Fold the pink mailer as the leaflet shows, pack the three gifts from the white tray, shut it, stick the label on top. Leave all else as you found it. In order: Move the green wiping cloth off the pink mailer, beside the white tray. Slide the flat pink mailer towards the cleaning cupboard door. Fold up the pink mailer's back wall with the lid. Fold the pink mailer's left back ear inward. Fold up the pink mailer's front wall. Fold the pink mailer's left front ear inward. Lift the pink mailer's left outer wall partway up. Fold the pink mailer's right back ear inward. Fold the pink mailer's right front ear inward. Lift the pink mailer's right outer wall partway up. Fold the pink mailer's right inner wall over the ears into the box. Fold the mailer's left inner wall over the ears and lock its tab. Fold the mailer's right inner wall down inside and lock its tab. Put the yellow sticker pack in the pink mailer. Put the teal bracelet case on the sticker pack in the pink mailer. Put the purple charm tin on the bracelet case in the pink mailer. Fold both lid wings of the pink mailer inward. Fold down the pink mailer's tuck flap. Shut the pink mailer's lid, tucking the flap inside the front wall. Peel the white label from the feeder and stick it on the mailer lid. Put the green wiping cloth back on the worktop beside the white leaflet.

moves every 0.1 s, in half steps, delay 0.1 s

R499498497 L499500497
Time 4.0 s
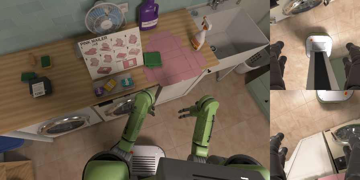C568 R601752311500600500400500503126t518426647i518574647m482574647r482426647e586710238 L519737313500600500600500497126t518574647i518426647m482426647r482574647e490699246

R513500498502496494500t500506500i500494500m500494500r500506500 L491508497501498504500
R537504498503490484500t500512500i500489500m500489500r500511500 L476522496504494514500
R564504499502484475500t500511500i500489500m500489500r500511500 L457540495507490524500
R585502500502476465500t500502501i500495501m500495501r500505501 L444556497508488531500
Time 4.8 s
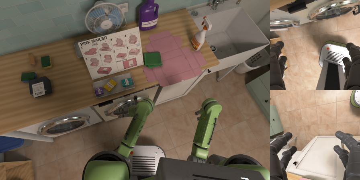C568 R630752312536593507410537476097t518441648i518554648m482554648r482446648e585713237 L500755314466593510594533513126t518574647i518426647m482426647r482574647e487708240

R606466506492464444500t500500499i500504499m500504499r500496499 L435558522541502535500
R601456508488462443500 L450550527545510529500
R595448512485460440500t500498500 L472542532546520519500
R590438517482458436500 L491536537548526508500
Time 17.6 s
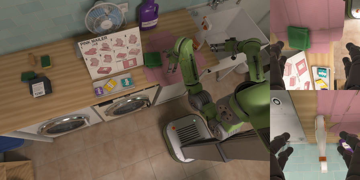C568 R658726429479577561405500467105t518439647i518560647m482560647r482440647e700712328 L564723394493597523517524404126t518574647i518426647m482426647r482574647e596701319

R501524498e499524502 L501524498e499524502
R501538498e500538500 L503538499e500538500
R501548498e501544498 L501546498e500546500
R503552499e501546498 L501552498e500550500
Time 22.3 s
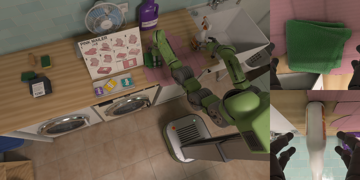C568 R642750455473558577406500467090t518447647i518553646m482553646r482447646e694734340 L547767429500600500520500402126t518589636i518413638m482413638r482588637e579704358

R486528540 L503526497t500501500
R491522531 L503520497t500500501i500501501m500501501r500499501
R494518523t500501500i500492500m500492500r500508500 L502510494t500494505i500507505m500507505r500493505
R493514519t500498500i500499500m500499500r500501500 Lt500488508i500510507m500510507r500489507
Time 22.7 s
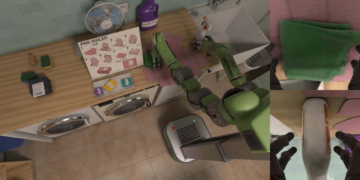C568 R639756464473558577406500467087t518448647i518551646m482551646r482449646e691734347 L548773429500600500520500402126t518589637i518412637m482412637r482589637e579706358

R497508509t500499500i500497500m500497500r500503500 Lt500487508i500511507m500511507r500489507
Rt500501500i500504500m500504500r500496500 L503498499t500489505i500511506m500511506r500490506
Ri500503500 Lt500491503i500511504m500511504r500491504
Rt500504500i500497500m500497500r500503500 Lt500492502i500511502m500510502r500490503
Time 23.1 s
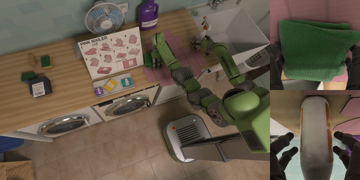C568 R638758466473558577406500467085t518448647i518549646m482549646r482451646e690734349 L548773429500600500520500402126t518576645i518423645m482424645r482577645e579706358

Rt500508500i500489500m500489500r500511500 Lr500490502
Rt500513500i500488500m500488500r500512500 Lt500494501i500507501m500506501
Ri500488500m500488500r500512500 Lt500493501i500507501m500505500r500494501
Ri500488500m500488500r500512500 Lt500495501r500493501
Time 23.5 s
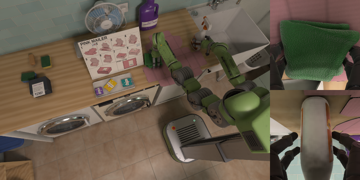C568 R638758465473558577406500467065t518459647i518540646m482540646r482460646e690734349 L548772429500600500520500402124t518571646i518431646m482433647r482570646e579706358

Rt500506500i500490500m500489500r500511500 Lt500495501m500503500
Rt500510500i500501500m500501500r500505500
Rt500502499i500496499m500496499 Lt500495500
Rt500506498i500486497m500486497r500513497 Lt500497500m500501500r500497501
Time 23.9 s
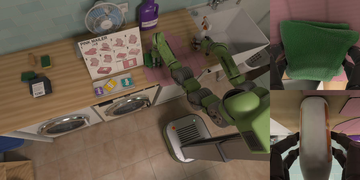C568 R638758465473557577406500467054t518467647i518537647m482536647r482467647e690734349 L548772429500600500520500402118t518568646i518433646m482436647r482567646e579706358

Rt500512496i500473493m500473493r500523493 Lt500492502i500516503m500514502r500485503
Rt500517496i500468491m500468491r500529491 Lt500483503i500529503m500527502r500472503
Rt500516496 Lt500477503i500537501m500533500r500463502
Ri500470491m500470491r500529491 Lt500483501i500528500m500522499r500471501
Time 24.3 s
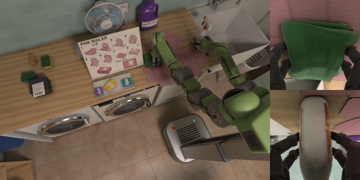C568 R638758465473558577406500467051t518467646i518534646m482533646r482468646e690734349 L547772429500600500520500402094t518557648i518447648m482454649r482556648e579705358

Lt500491499i500513499m500508498r500484499
Lt500492498i500504498m500501498r500489498
Li500503498m500498499r500491498
hold
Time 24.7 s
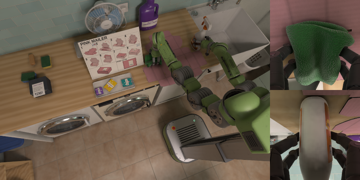C568 R638758465473558577406500467050t518467646i518534646m482533646r482468646e690734349 L547772429500600499521499402064t518543647i518463647m482467646r482544647e579705359

Li500500499m500496501r500495500
Lm500497500r500495500
Li500501500
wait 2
R504498499 L503504499
R504490499 L503494499
R504482499 L503480499
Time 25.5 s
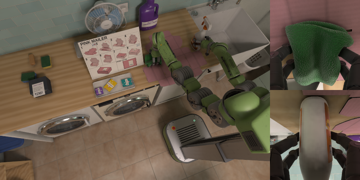C568 R638758465473558577406500467051t518467646i518534646m482533646r482468646e690734349 L548772429500600499520499402063t518541647i518462646m482464646r482543646e579705358

R504476499 L503468499
R504470499 L504466495m500501500
R504468499504500501500 L505476493t500499500r500499500
hold
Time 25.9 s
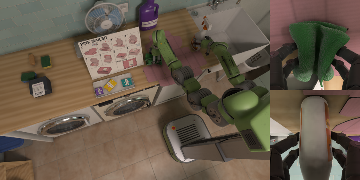C568 R638758465473559576406500467051t519468646i518534646m482533646r482469646e690734349 L547767429500600500520500402062t518541647i518463646m482464646r482539646e579704357

Lr500499500
Li500501500
Lm500501500r500499500
hold
L505496493r500499500
L505494491
L505494491t500499500i500501500
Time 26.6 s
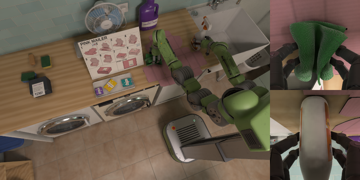C568 R638758465473559576406500467051t519468646i518534646m482533646r482469646e690734349 L548766429500600500520500402061t518540647i518463646m482465646r482538646e579704357

hold
Lr500499500
Lm500501500
Li500501500
R504470499t500512497i500477494m500478494r500522494 L505492493t500497500i500503500m500504500r500496500
R504476499t500504499i500492499m500492499r500508499 L508478488t500491498i500512498m500512498r500487498
R504484499t500499500i500501500m500501500r500499500 L512462483t500483497i500523495m500523495r500477495
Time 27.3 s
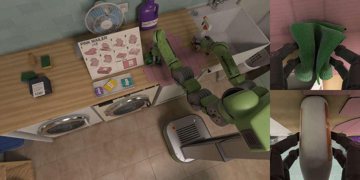C568 R638758465473559576406500467051t519468646i518534646m482534646r482469646e690734349 L548766428500600500520500402059t518539647i518465647m482466646r482537647e580704357

R504492499t500499500i500501500m500501500r500499500 L514454477t500478495i500530491m500529491r500471491e506498489
R502502501t500498500i500501500m500501500r500498500 L512454472499502502500t500482495i500524492m500524492r500477492e506502489
R502508501t500497500i500501500m500501500r500497500 L510460461t500491498i500511498m500512497r500488498
Rt500494500i500504500m500504500r500493500 L507464450499504502500t500497501i500503502m500507500r500494501
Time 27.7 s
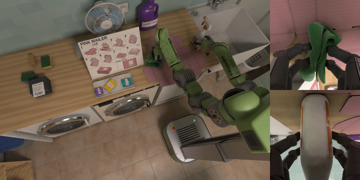C568 R638757465473557577406500467055t519466646i518538647m482537647r482467647e690734349 L550757424499600501520501402014t518519643i518489641m482486642r482516642e582705353

Rt500489501i500511500m500511500r500488500 L503468437497506503500t500499502i500500502m500503501r500497501
Rt500485501i500516500m500516500r500484500 L499470430496506505500t500500501i500499501m500503500r500498500
Rt500487501i500512500m500513500r500486500 L491474429498506506500t500499501i500499501m500503500r500498500
R502496494t500499500i500499500m500500499r500498500 L478478431498508506500t500500501i500499501m500502500r500499500
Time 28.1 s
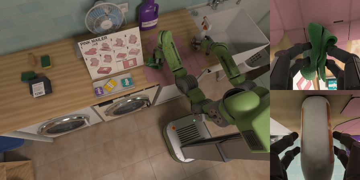C568 R638758466473557577406500467076t519455647i518547647m482547647r482456647e690734349 L550750412496600500516501401017t518520645i518487644m482484645r482517645e585707344

R507486481t499498500i500500499m500501500r500497500e500502500 L462484438498508506500i500499501m500501500r500499501e496496465
R512474466t499495500i500504500m500504500r500495500e511508476 L449490446498508506500e488496473
R516466455i500506500 L439494455498508506500
R516464448i500504500 L436498460497508508500m500502500r500498500
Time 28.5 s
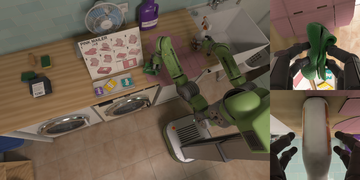C568 R640755462473557577406500467087t518448647i518551647m482552647r482449647e691735346 L543747398492600500510501401021t518521646i518484646m482483646r482519646e584708335

R514464443496500499500 L435498462499508508500i500499500
R509468439491500497500 L436498465499508508500m500502500
R494478439481500493500 L436498465499506508500
R481490438472500490500 L438498465500506506500
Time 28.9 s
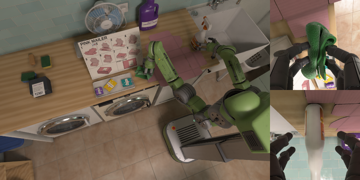C568 R642748450473560575406500467095t518445647i518555647m482555647r482445647e695734338 L528747390487599500504501400022t518521646i518483646m482483647r482519647e580710332

R475494438466500488500 L447498471498506506500i500501500
R473496438466500488500 L460498480498506506500
R474496440468500489500 L481498489
R479498444470500489500
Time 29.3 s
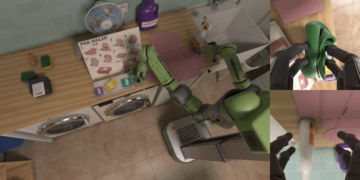C568 R637747436479577560406500467095t518445647i518555647m482555647r482445647e692729340 L516747385483599500500500400022t518520646i518483646m482483647r482519647e575711331

R484498454475498491500 L503496497r500498500
R490498469481498493500 Lm500502500
R495498483
Lr500498499
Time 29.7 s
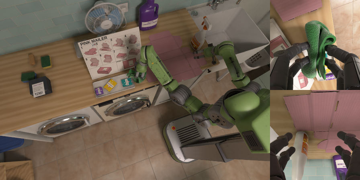C568 R634747426484587546406500466095t518445647i518555647m482555647r482445647e688724343 L515747384483598500499500400022t518520646i518483646m482483647r482520647e575711331

Lm500502499
R503498499
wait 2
L502498501
R503498497 L501500503
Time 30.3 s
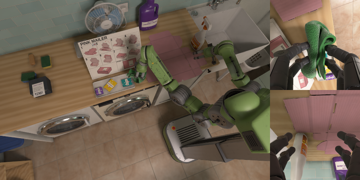C568 R633747426484588544406500466095t518445647i518555647m482555647r482445647e688724343 L515747384483598500499500400022t518520646i518483646m482483647r482520647e575712331

hold
hold
L503496499502500501500
hold
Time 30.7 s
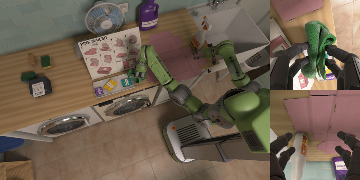C568 R633747426484588544406500466095t518445647i518555647m482555647r482445647e688724343 L515747385483598500499500400022t518520646i518483646m482483647r482520647e575711331

hold
R503498499 B500503500
B500513501
B500527501
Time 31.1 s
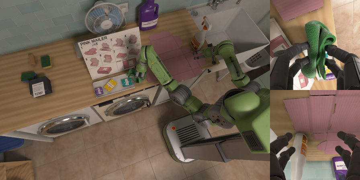C568 R633747425484588544406500466095t518445647i518555647m482555647r482445647e687724343 L514747384482598500499500400022t518520646i518483646m482483647r482519647e574712331

B500539501
B500543502
B500541503
B500531502
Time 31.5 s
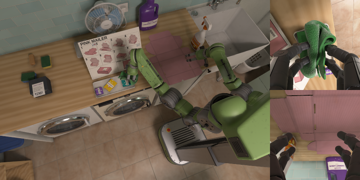C568 R616747420484588544406501466095t518445647i518555647m482555647r482445647e673724338 L497747378483598500500500400022t518520646i518483646m482483647r482519647e560712325

B501515500
hold
hold
hold
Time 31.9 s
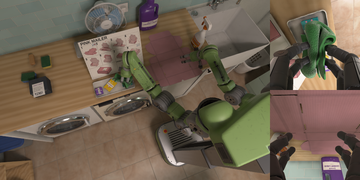C568 R610747418484588544406501466095t518445647i518555647m482555647r482445647e665724336 L492747376483598500500500400022t518520646i518483646m482483647r482519647e552712323

R495498496500500500500
hold
hold
hold
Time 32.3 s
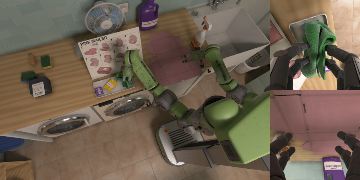C568 R611747418484588544406500466095t518445647i518555647m482555647r482445647e666724336 L493747376483598500500500400022t518520646i518483646m482483647r482519647e553712323

hold
hold
L506496500
R501498498
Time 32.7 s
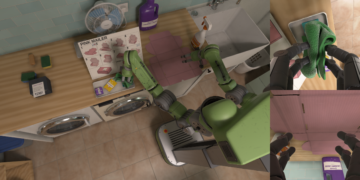C568 R611747418484588544406500466095t518445647i518555647m482555647r482445647e665724336 L492747376482598500500500400022t518520646i518483646m482483647r482519647e552712323

hold
hold
R492510506498500499500 L486498493501502503500t500494498i500509497m500510497r500490497
R481524517496500499500 L467496486502506505500t500487496i500518493m500519492r500481493
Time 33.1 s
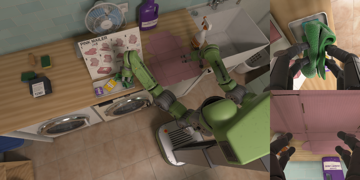C568 R610747418484588544406500466095t518445647i518555647m482555647r482445647e665724336 L492747376482598500500500400022t518520646i518483646m482483647r482519647e552712323

R466538530494500498500 L442496478503510510500t500482493i500526488m500527487r500473488
R454552541492500497500 L421498472502512511500i500522490
R448558545492500497500 L409498468504514514500t500489496i500518492m500521491r500480492
R449556543492500497500 L406498467503514516500t500493498i500513495m500516494r500485495
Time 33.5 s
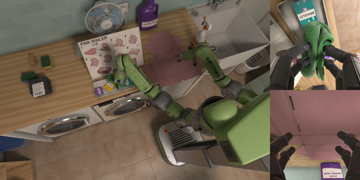C568 R602757426486591539406501466095t518445647i518555647m482555647r482445647e659723343 L477747371476597504492502400010t519514645i518488645m482487646r482514645e547713321

R462550531494500500500 L408496466503514516500t500495498i500510496m500513495r500488496
R479544518 L409494464503514516500t500496499i500508497m500510496r500491497
R494532506500500500500 L409492464503514516500t500498499i500505498m500508497r500493498
R500522500500500500500 L408494466502514518500t500499500i500503499m500506498r500495499
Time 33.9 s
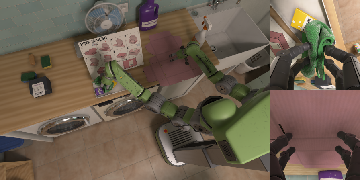C568 R594768432488593535406500466095t518445647i518555647m482555647r482445647e652722351 L455747364467594508482502402012t519516645i518487646m482486646r482515646e539713319

R503516499 L408496466502514518500t500499500i500502499m500505498r500496499
R503514499 L408500467502514518500t500499500i500502500m500505499r500497499
R503516499t500500499 L414508472501512515500t500499500i500502500m500504499
R503520499 L425520478502510511500t499500500i500502500r500497499
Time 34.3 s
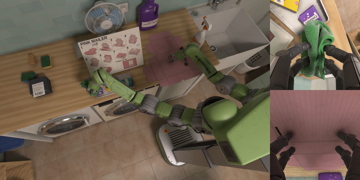C568 R594770432487593536406500466095t518444647i518555646m482555647r482445647e652722352 L434746357457589514472501404016t519517646i518485646m482484647r482517647e529710316

R507522492 L438530484501508509500m500504499r500497499
R510522482t501501500i500501501 L446538490501506509500i500502499
R514522473 L452542492502504507500m500503499
R516522467t502502501i500501501 L457544491502504505500r500497500
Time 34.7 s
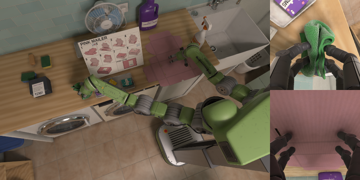C568 R594770431486592536406499466096t517443646i518555646m482555647r482445647e653723351 L420754354453587516467500406017t518518646i518485647m482484647r482518647e522707314

R517522464 L469540491t501500500i500501500
R517522464 L483538494
R518522468t502503501 L494536498r500497499
R517522470i500498501 L499532502t500499500
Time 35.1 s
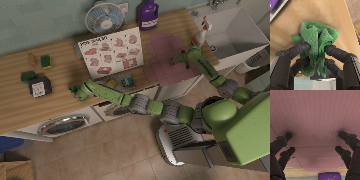C568 R596770425486592536406499466099t518443647i518558646m482555647r482445647e655725346 L413763352452586518465500406018t519519647i518485647m482484647r482518647e516702314

R517522470i500497501 L504532501
R516522467t502503500i500496501 L506534500
R511522474i500495501 L506530500
R507522486i500494501
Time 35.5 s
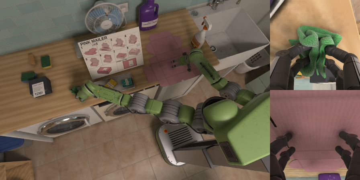C568 R598770420487592536406500466098t518444647i518559646m482555647r482445647e658726342 L413767353451585518465500406016t519519647i518487645m482484647r482518647e514700314

Rt502502500 L505526498t500497499i500501500m500505498r500495498
Ri500493501
Rt502502501 Lt500497499i500502500m500506498r500494498
Ri500494501 Lt500495498i500505499m500509497r500492497
R504510495499502497500t500505501i500493501m500496500r500504500 L507518498t500491498i500510498m500513495r500487496
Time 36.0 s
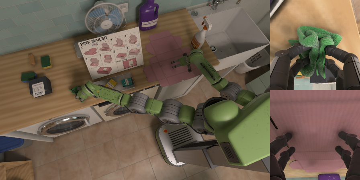C568 R598770419487592536406500466097t519444646i518558646m482555647r482445647e658726342 L413767353451585518465501406016t518519646i518487644m482485647r482517647e513699315

R506494496t500505500 L507510498t500491497i500512497m500515494r500485495
R511478506m500496500r500504500 L507502498t500491497
R517466519501500498500i500495500m500496500r500504500 L505496498t500493498i500509498m500512496r500489496
R530468536502502494500t500501500i500496500m500496500r500504500 L506494496t500495499i500506499m500509497r500492498
